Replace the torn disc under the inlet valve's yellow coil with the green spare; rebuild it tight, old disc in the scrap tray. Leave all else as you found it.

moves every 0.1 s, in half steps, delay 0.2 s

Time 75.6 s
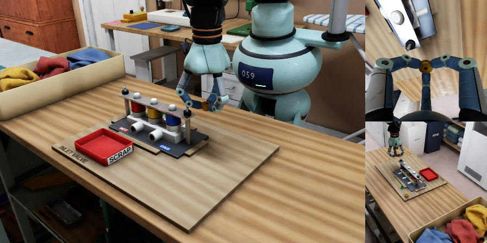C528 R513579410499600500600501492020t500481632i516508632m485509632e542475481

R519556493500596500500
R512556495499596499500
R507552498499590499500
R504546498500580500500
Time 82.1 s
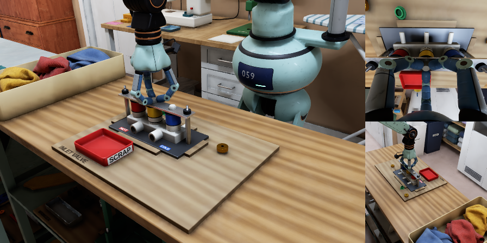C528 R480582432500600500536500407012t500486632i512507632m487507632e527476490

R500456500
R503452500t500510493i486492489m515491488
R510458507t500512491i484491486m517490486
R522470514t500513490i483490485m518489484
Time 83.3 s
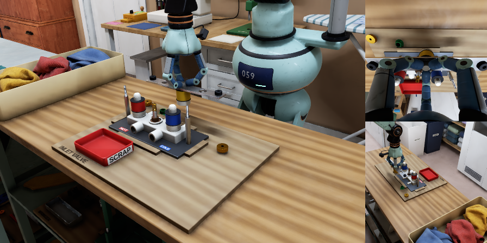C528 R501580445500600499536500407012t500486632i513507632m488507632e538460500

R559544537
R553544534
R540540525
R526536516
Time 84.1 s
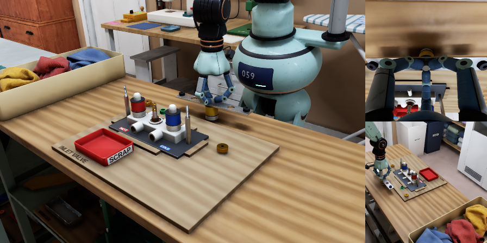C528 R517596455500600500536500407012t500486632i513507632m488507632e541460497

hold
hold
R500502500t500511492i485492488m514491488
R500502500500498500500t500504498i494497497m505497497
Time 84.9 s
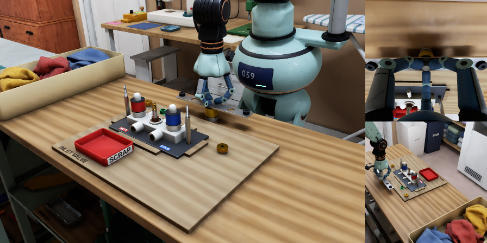C528 R517596455500600500536500407015t500485632i513507632m486508632e540461497

Rt500497500
R500496500
R500480500
R500466500
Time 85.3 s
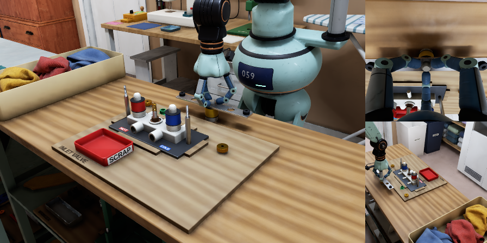C528 R517596455500600500536500407023t500480632i517509632m483510632e540460497

R500460500
R500462500500502500500
R500476500
hold
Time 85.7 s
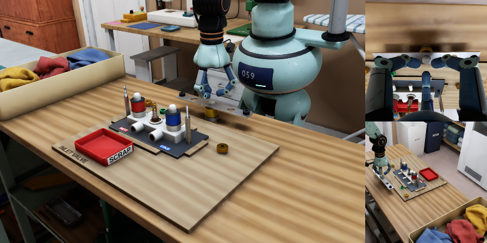C528 R517588455500600499536499407023t500480632i517509632m483510632e543456501

hold
hold
Rt500498503i502502503m497502503
Rt500485511i513508511m486508511
Rt500465516i533520517m467519517
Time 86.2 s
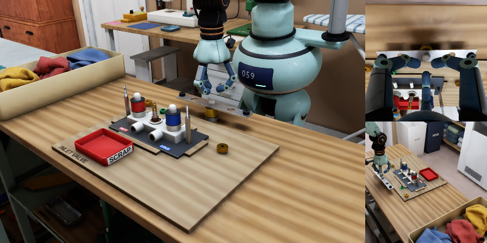C528 R517587455500600500536500407023t500480632i517509632m483510632e543456502

Rt500450512i547527512m454527512
Rt500457504i542524503m458524503
Rt500470498m474515497
hold
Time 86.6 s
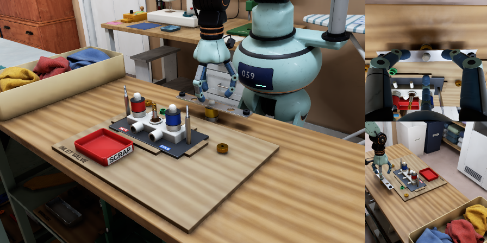C528 R517587455500600500536500407107t500439649i554531650m447531650e543456502

hold
Ri501501500
R499496499t500513500i489494500m510494500
R497490497
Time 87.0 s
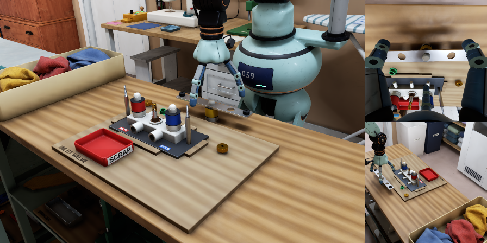C528 R517587455500600500536500407142t500418647i571541646m429541647e543456502

R493486496i490494500m510494500
R487482491t500507499i491495499m509495499
R479480487t500505500i490494500m509495500
R471480482t500505500i490494500m510494500
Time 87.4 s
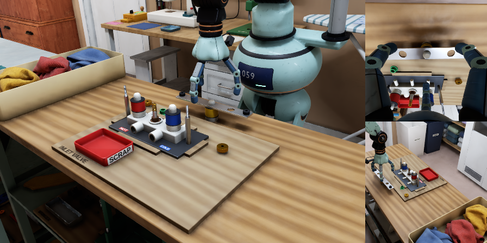C528 R516585454500600500536500407119t500432647i558534647m441534647e544455503

R463482478t500506500i489494500m510494500
R460484475t500507500i489494500m510494500
R457486473t500508500i490494500m510494500
R455486473t500508500i490494500m510494500
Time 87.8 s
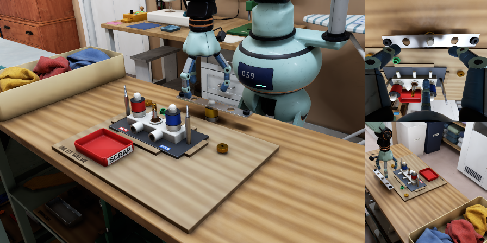C528 R510581450500600500536500407098t500438647i547527647m452528647e542456502

R455488473t500508500i490494500m510494500
R455488473t500509500i490494500m510494500
R456488471t500509500i490494500m511494500
R455490473t500512500i490494500m511494500
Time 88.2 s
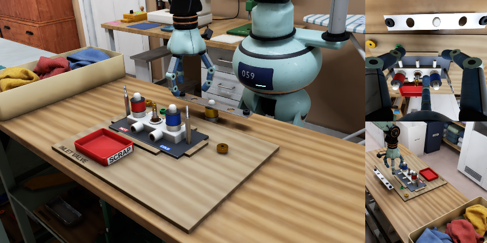C528 R499578444500600500536500407071t500450647i534520647m465520647e537460499

R455490473t500512500i490494500m511494500
R456490471t500512500i489494500m511494500
R457492473t500512500i495497500m505497500
R460496475t500513500i495497500m505497500
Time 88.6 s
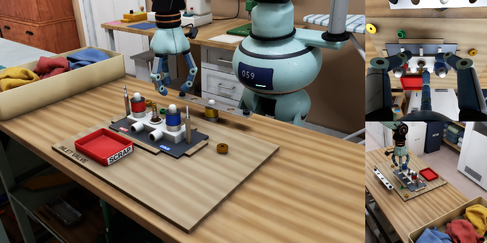C528 R490576438500600500536500407046t500462647i524514647m476514647e534464497

R465500479t500513500m503498500
R472504483t500505498i491495497m510494497
R479506487t500504500i499499500m502499500
R488510492500502500500t500502500
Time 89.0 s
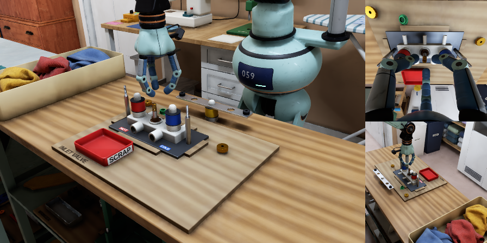C528 R482575433500600500536500407025t500478647i517510646m483510647e529471493

R494508495i503502501m497502501
R499504499
hold
hold
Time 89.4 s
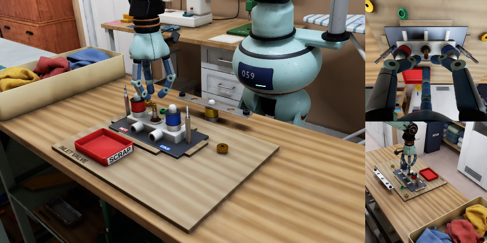C528 R480577432500600500535500406023t500480647i517510646m483510647e528473492

hold
R500516500
R500532500501500501500
R500544500
R500548500
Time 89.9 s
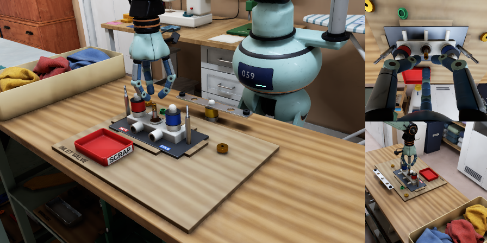C528 R480579432500600500535500406024t500480647i517510646m483510647e527475491

R500542500
R500530500
R500516500
hold
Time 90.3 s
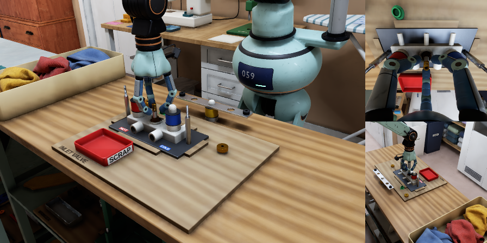C528 R480588432500600501535501406024t500480647i517510646m483510647e525479489

hold
Rt500505500i496498500m505497500
hold
Rt500505500i496498500
Rt500505500i496497500m505497500
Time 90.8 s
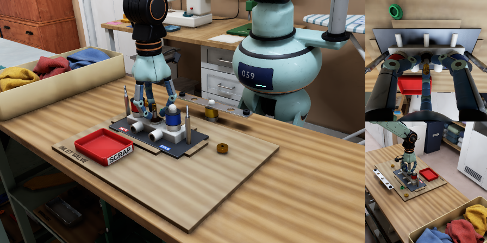C528 R480589432500600500535501406020t500482647i516509647m485509647e525479489

Rt500505500i496497500m505497500
Rt500505500i496497500m505497500
Rt500501500i499500500m502499499
Rt500503498i495497497m505497497
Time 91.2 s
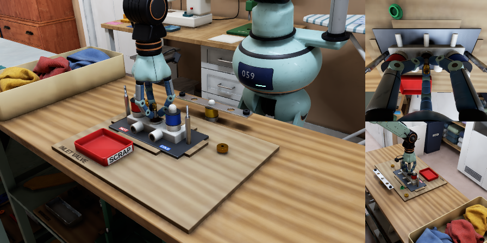C528 R480589432500600500535501406009t500488647i512507647m489506647e525479489

Rt500507496i491495494m509494494
hold
Rt500506497i492496496m509495495
hold
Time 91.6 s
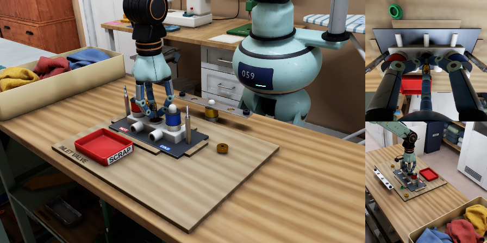C528 R480589432500600500535501406007t500489646i511506646m490505647e525479489

hold
R500484500
R500470503497496500500
R502470515495482503500
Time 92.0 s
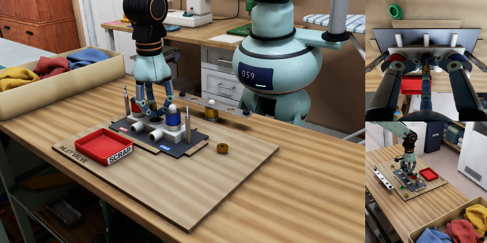C528 R480589432500600501535501406007t500489646i511506646m490506647e526478489

R503480532493466505500
R503492554489448506500
R505502572485432505500
R506510583483426504500
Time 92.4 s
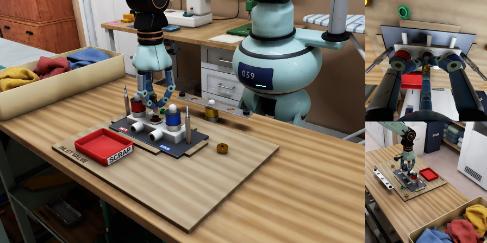C528 R480584436498600496551497414007t500489646i511506646m490506647e528470495

R504518585482426502500
R503528575483424501500
R502536561483426498500
R500538535486440498500
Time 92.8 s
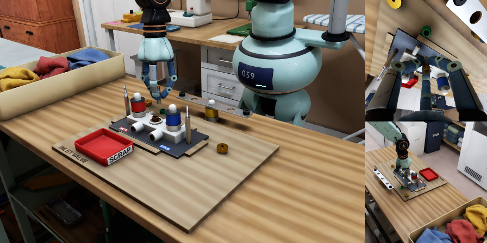C528 R481587453501598481588490454007t500489646i511506646m490506647e526463506

R499532516490456496500
R500518506494476497500
hold
hold
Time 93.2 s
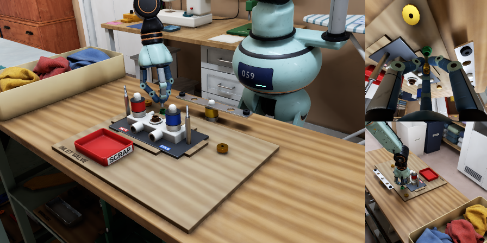C528 R482594460512596475599486493007t500489646i511506646m490506647e520467507

hold
hold
R500500500501502501500
R500502500
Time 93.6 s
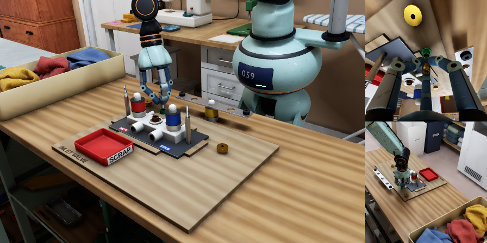C528 R482594460512596474599486494007t500489646i511506646m490506647e520467507

R500506500501502501500
R500508500
R499506504
R497504506
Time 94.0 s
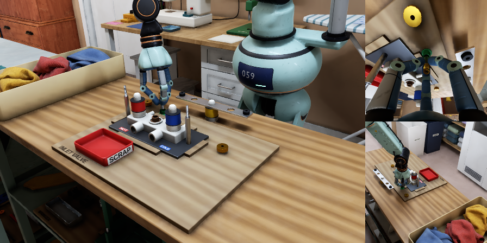C528 R482595460511596475599487492007t500489646i511506646m490506647e520467507

R499504501507500504500
R501504496516500506500
R504506493522500509500
R505506491525500511500
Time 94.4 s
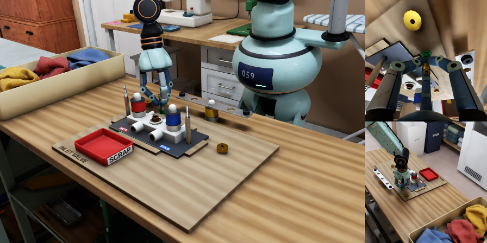C528 R481596461509598480599489491007t500489646i511506646m490506647e521468506

R504508490525500511500
R504508493523500510500
R501506496515500508500
hold
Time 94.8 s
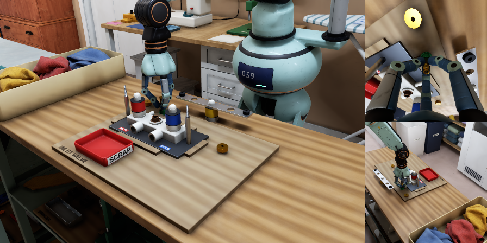C528 R482598459501600498600499490007t500489646i511506646m490506647e523470500

hold
Ri493497496m507496496
R500500500499498499500t500502499i497499499m503498499
Rt500499500i501500500m499500500
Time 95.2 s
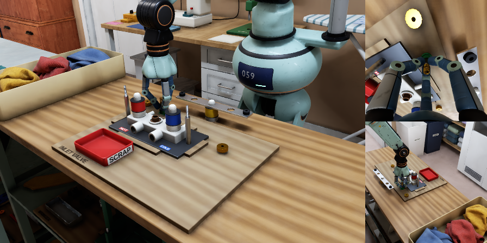C528 R482598459499600500600501490007t500489646i511506646m490506647e524470499

R500500500t500497500i502501500m498501500
Rt500495500i504502500m496502500
Rt500494500i505503500m494504500
Ri504502500m495503500
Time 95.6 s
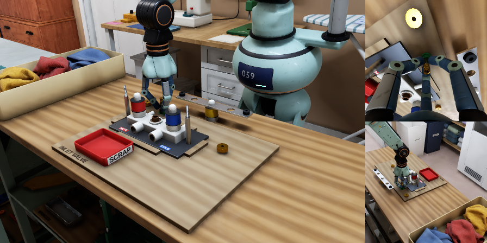C528 R482598459500600500600500491012t500486646i513507646m488507647e524470499

Rt500498500i501501500
R500484500
R500464500
R500440494500510500500
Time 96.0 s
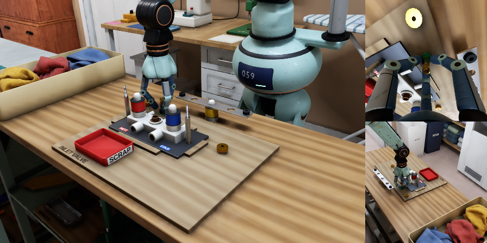C528 R482598459500600500600500491021t500482647i517509646m484509647e524470499

R499426486501522499500t500498500i502501500m498501500
R496430459501550499500t500496500i503502500m497502500
R495448428500580500500i503502500
R494466408500598500500
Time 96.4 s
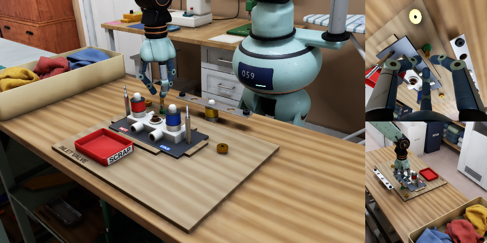C528 R482583455500600500596500472024t500480646i517510646m482510647e529464502

R493484403500602500500
R494494420500590500500
R494498441499576499500
R497498468497548500500
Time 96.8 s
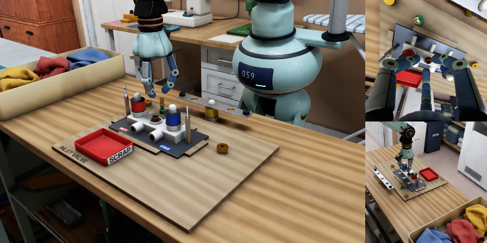C528 R481578436500600501554501416028t500478647i519511646m481511647e528471494

R499500489499520501500
R501500499
R500500500
hold
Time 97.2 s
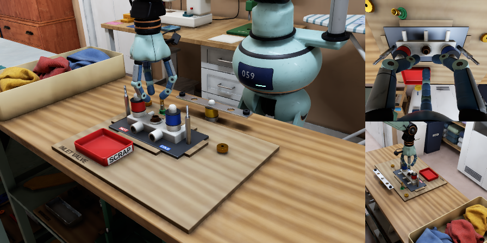C528 R480577432500600500535500406028t500478647i519511646m481511647e528473492

R500512500
R500530500499500499500
R499548499
R497556500
R500552500
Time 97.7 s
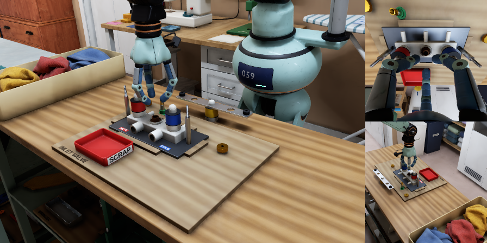C528 R480582432500600499535499406028t500478647i519511646m481511647e526476490

R500538500500500500500
R500522500
hold
hold
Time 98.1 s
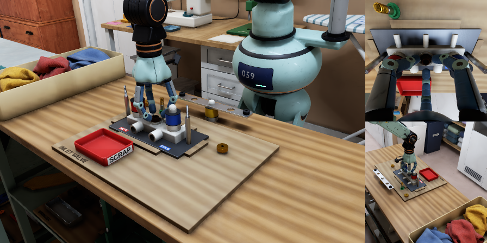C528 R480592432500600500535500406028t500478647i519511646m481511647e525480488

Rt500502500i498499500m503498500
Rt500505500i496498500m505497500
hold
Rt500505500i496498500m505497499
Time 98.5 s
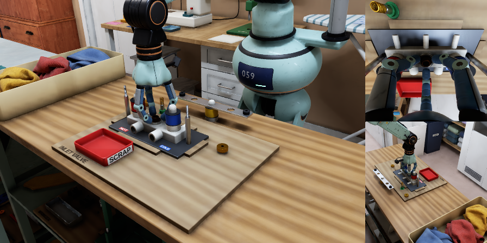C528 R480592432500600499535499406025t500479647i518510647m483510647e525480488

Rt500505500i496497500m505497499
Rt500505500i496497500m505497500
Rt500501500i499499500m501499500
Rt500503498i495497497m505497497
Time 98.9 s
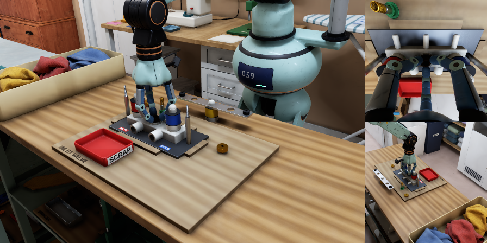C528 R480592432500600499535499406015t500485647i514508647m487508647e525480488

Rt500507496i491495494m509495494
Rt500509495i489494493m511494493
Rm510494494
Ri490494495
Rm509495495
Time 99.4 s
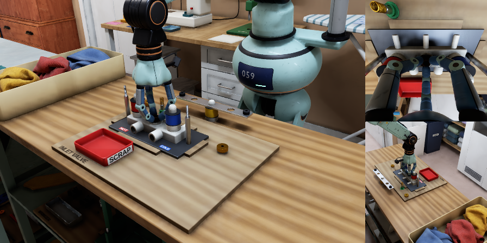C528 R480592432500600499535499406013t500485646i514508646m488507646e525480488

Rt500506498i492495497m507496497
Rt500505498i493495497m506497497
hold
R500486500
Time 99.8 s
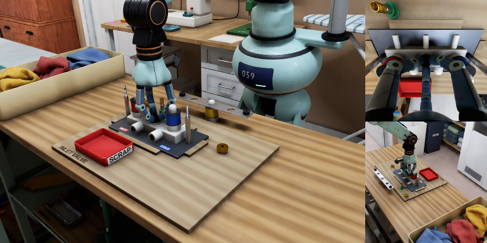C528 R480592432500600499535499406014t500485646i514508646m488507646e525480488

R500468500501500501500
R497456497
R491452495499500501500
R472466483496500504500
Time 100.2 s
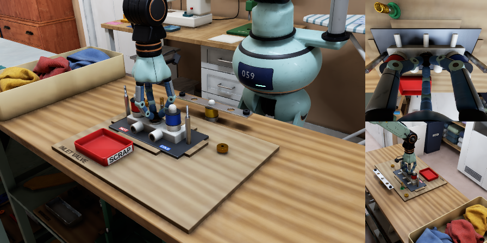C528 R480587432500600500535500406014t500485646i514508646m488507646e526477489

R449484467493500507500
R431508454490500508500
R421522450489502509500t500506497i491495495m507496496
R419528449488502511500t500507497i490495495m508495496
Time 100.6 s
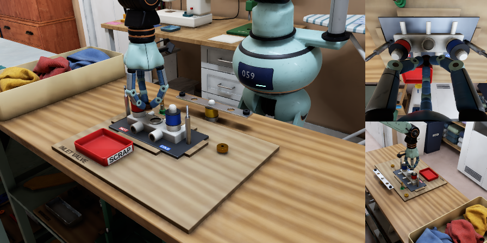C528 R472582426496600496535498406014t500485646i514508646m488507646e523482488

R425528452488502511500t500508496i489494494m509495495
R438524461489502509500
R456518471492500509500
R475510483495500506500
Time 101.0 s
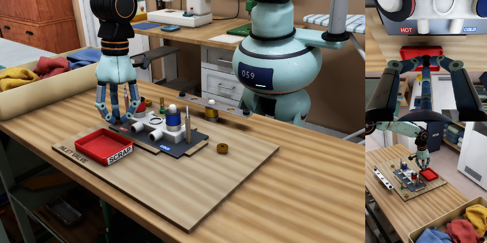C528 R458586417491599490534493406013t500485646i513508646m488507646e517495485

Ri490493494
hold
hold
R500514500499502501500
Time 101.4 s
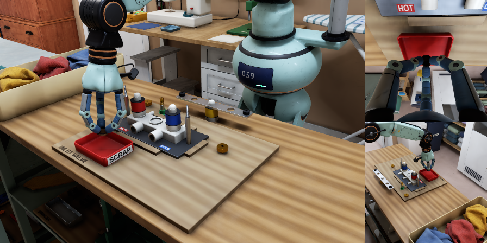C528 R451589412487598486534491406013t500485646i513508646m488507646e515502483

R500528500497504500500
R501536501
R501536501499502501500
R500532500
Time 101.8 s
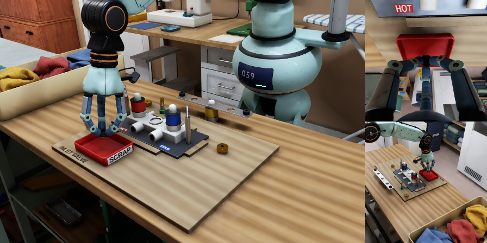C528 R451592412486598485533490406013t500485646i513508646m488507646e515503483

R500524500
R500514500
hold
hold
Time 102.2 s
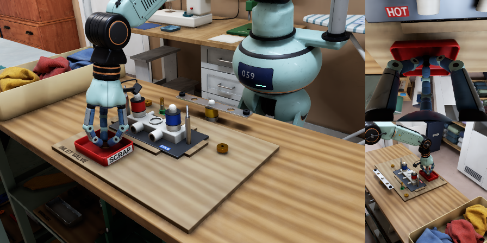C528 R451598413486598485532490406013t500485646i513508646m488507646e514505482

hold
Rt500504499i495496498m505498498
R500500500500498500500t500501500i499500500m501500500
Rt500498500i502501500m498501500
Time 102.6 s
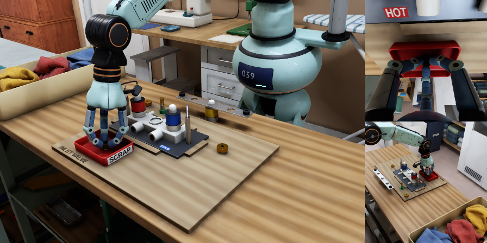C528 R451599413486598485532490406013t500485646i513508646m488507646e514506482

R500500500t500496500i503502500m497502500
hold
Rt500498500
Rt500499500m498501500
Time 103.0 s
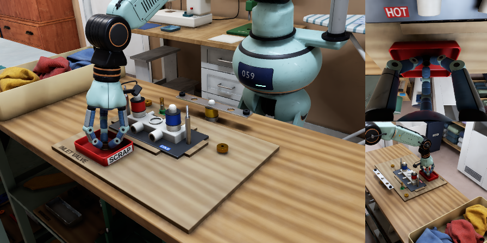C528 R451599413486598485533490406019t500482647i516509646m486508646e514506482

R500496500t500499500i501500500m498501500
R500478500m498501500
R501456501501502499500t500496500i503501500m496502500
R505428507501510499500t500497500
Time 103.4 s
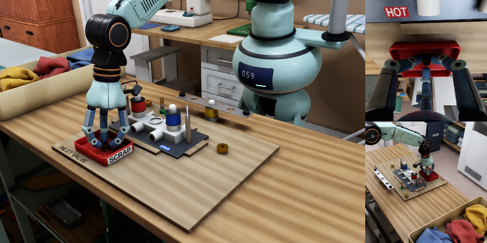C528 R451598413486598485533490406023t500480647i517510646m484510646e514504483

R512408516503520497500
R526406537504532496500i501501500
R537420558507540493500
R551446575505546491500
